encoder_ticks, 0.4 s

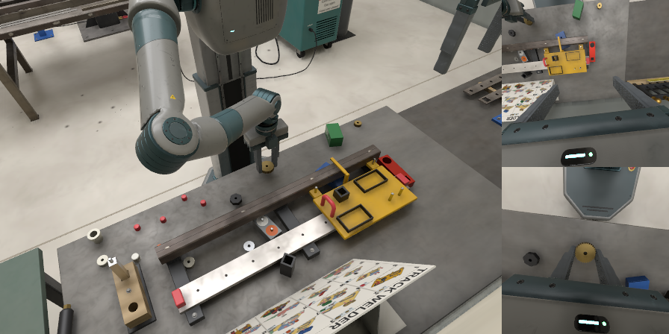R joints 74 24 -120 131 -127 75 -60, 341 -88 48, 0 0 -100, 7 100 0, 46. L joints 117 36 -101 90 111 -95 53, 632 212 482, 0 0 -100, 0 100 0, 128. Torso joints 830. Base. Camera 926 -448 835, -58 30 -76, 51 86 -5
2885,2320,686,3536,606,2897,1369,46,3374,2452,898,3074,3312,972,2656,128,830,0,0,2048

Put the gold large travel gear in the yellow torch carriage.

2961,2275,784,3462,772,2914,1383,36,3333,2583,868,3241,3250,1032,2685,128,830,0,0,2048
